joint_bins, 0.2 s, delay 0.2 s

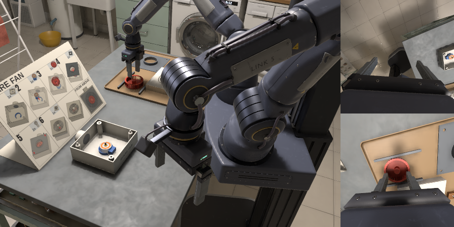R joints 17 47 -12 85 -14 41 11, 499 -401 72, 1 0 -100, -43 -90 0, 51. L joints 13 -14 -18 113 -23 70 19, 250 423 322, 0 0 -100, 70 -71 0, 110. Torso joints 584. Base. Camera 249 834 805, 4 -79 -61, -100 -9 4

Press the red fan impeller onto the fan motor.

129 135 127 125 128 125 129 87 128 128 128 128 128 128 128 255 128 128 128 128
